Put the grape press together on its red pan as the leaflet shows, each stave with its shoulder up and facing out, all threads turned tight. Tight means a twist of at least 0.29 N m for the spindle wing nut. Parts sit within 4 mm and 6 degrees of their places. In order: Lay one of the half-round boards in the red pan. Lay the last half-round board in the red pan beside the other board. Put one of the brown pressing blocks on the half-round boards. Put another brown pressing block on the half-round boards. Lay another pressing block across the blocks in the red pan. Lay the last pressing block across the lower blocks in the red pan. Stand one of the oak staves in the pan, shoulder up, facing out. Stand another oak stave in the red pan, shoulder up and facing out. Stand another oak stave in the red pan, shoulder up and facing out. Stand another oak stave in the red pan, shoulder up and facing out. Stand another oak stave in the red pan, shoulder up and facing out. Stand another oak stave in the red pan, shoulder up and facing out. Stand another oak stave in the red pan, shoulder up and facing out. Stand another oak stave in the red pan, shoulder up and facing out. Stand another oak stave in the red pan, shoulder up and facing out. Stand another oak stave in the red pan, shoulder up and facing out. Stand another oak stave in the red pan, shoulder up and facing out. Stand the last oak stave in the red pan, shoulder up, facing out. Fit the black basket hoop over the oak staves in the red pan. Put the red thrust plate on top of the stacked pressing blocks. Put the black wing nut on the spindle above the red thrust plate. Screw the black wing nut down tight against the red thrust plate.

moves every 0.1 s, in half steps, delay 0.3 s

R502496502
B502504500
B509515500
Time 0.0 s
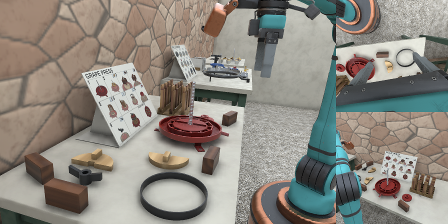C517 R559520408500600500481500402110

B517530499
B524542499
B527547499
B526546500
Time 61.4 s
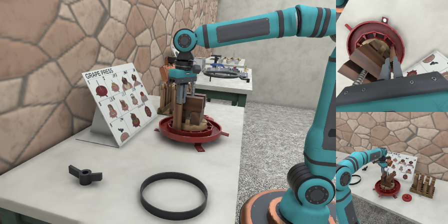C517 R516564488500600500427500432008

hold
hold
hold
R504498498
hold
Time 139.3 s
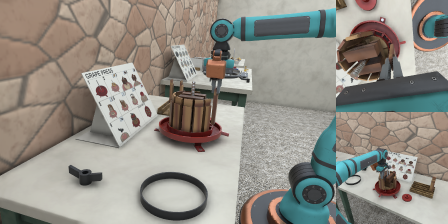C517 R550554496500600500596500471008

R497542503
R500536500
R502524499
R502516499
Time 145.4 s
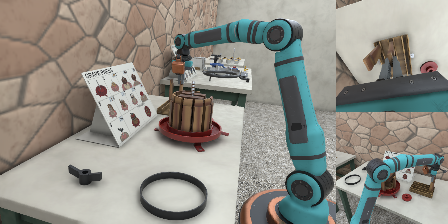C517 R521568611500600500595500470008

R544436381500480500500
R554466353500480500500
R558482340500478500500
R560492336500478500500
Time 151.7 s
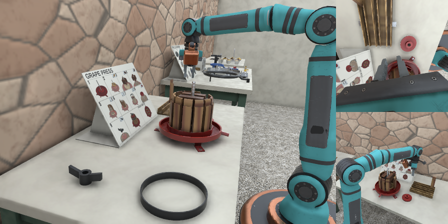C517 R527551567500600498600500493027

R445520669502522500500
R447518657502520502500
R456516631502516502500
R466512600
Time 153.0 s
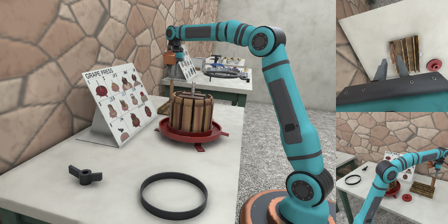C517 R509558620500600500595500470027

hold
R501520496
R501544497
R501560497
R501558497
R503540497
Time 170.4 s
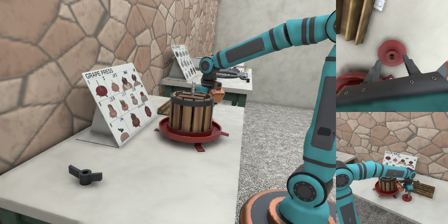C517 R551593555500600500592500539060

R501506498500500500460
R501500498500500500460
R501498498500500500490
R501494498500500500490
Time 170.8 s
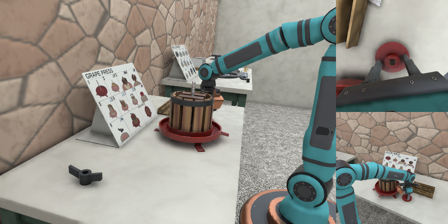C517 R551600555500600500592500539049

R501470498500500500490
R501438498
R500394496
R499356491
R494336482
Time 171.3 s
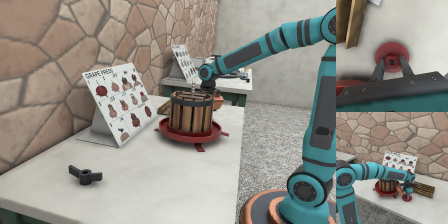C517 R551600555500600500592500539040

R490328472
R482330455
R476334440
R466346421
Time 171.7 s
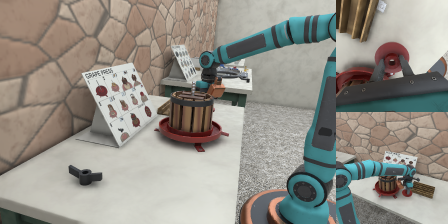C517 R551582554500600500592500539040

R459358402
R452378384
R444396370
R440412360
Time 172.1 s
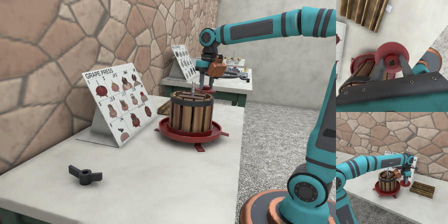C517 R547558546500600500592500539040

R436428353
R438446354
R442464365
R459492398
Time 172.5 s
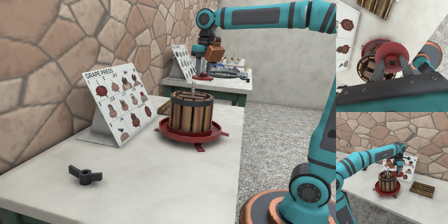C517 R539541528500600500592500539040

R473514434
R488520467
hold
hold
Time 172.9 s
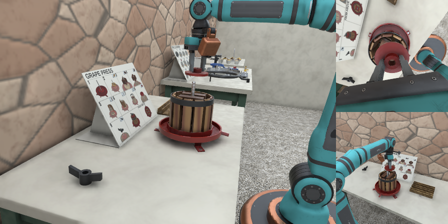C517 R530535507500600501592500539040

hold
hold
hold
hold
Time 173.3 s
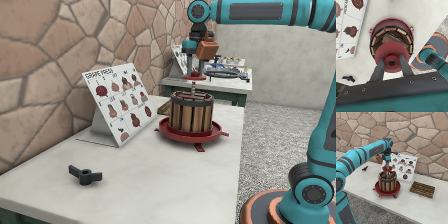C517 R528538503500600500592500539040

hold
hold
R503496499
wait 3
R502492501
hold
R502496501
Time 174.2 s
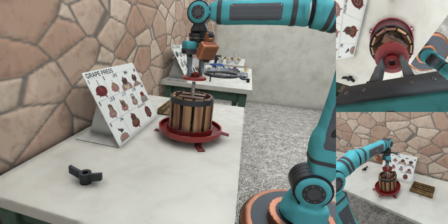C517 R528538503500600500592500539040

R502504501
R502518501
R502536501
R501552498
R501564498
R501562498
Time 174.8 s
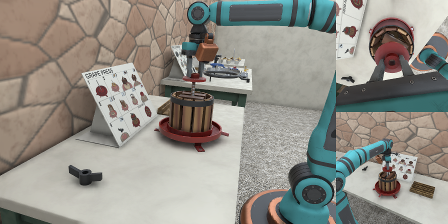C517 R528540503500600500592500539040

R503552499
R503538499
R503524499
hold
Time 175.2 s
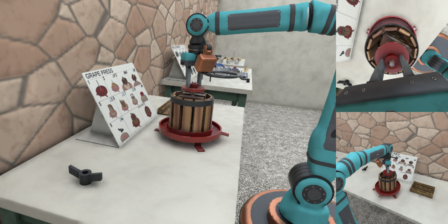C517 R528551503500600500592500539040

R503502499
hold
hold
R503494499
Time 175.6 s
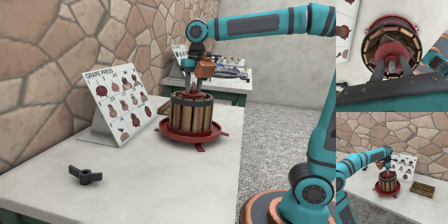C517 R528555503500600500592500539040

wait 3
R500496500500500500512
hold
hold
R503498499
hold
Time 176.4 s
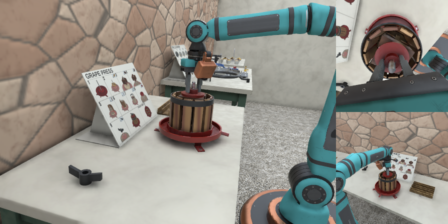C517 R528555503500600500592500539049

R503478499
R503452499
R501414498498496499500
R498384495500488500500
R476390470500480500500
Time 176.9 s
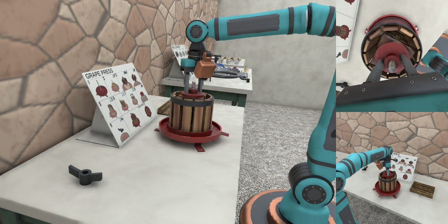C517 R528555503500600500592500539052

R450416436500476500504
R423470405500472500500
R408518386500470500500
R401552379500470500500
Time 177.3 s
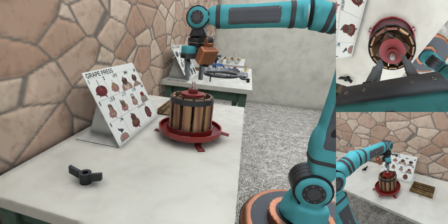C517 R527540502500600500590500543052

R399566375499470502500
R399572375499470502500
R399574375499470502500
R400576376499470502500
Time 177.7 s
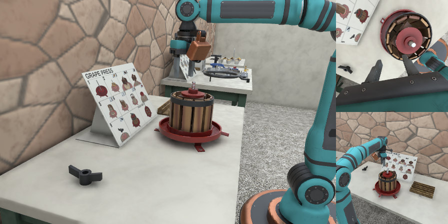C517 R515539487500600500583500556056

R400576375499470502500
R399576374499470501500
R398574376499470501500
R399576376499470501500
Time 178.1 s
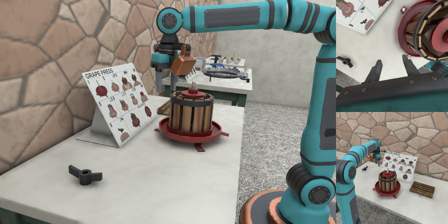C517 R499550468500600500573500569056

R399576376498470501500
R400576375498470501500
R400576375498470501500
R399576377498470501500
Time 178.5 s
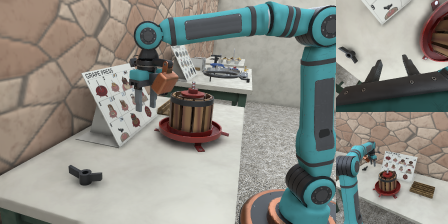C517 R483562449500600500561500579056

R400574378498470501500
R403572382498470501500
R408568389498472501500
R423558405498478501500
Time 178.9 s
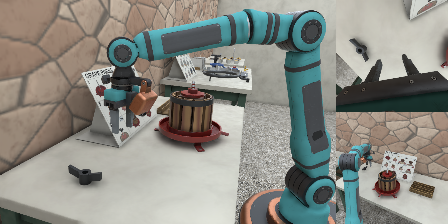C517 R467574430500600500547500588056

R441544426
R464526453501492502500
R482512477
hold
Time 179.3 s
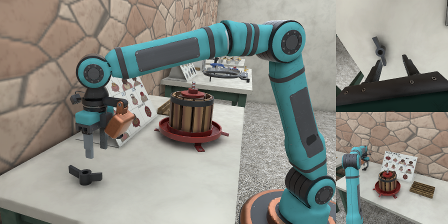C517 R452585412500600500534500594056

R499498498498500501500
hold
hold
R501522502
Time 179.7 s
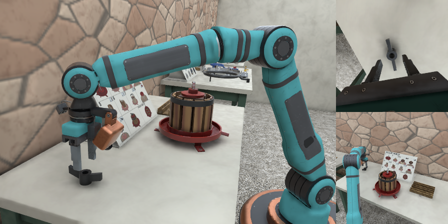C517 R447589407500600501530500595056

R500548500
R500566500
R500564500
R503544501
